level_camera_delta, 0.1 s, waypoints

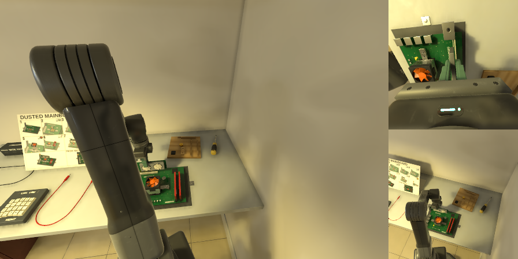R -234 553 510, 0 100 0, -11 0 99, 12. Base. Camera 651, 0 57 82, 100 0 0

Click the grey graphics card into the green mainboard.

R500505500500500500488 B501500500
